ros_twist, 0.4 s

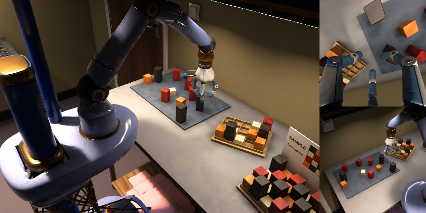R 554 -68 139, 0 -2 -100, 79 61 -1, 56, tips 0 -36 147, 31 18 146, -31 18 146. Base. Camera -239 -808 817, 49 67 -57, 80 -60 -2

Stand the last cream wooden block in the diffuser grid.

twist: {linear: {x: 0.026, y: 0.236, z: -0.017}, angular: {x: 0.00, y: 0.00, z: 0.31}}
gripper: {position: 0.056}
thumb: {thumb_x: 0.000, thumb_y: 0.000, thumb_z: 0.000}
index: {index_x: 0.000, index_y: 0.000, index_z: 0.000}
middle: {middle_x: 0.000, middle_y: 0.000, middle_z: 0.000}
cmd_vel: {linear: {x: 0.000, y: 0.000}, angular: {z: 0.000}}
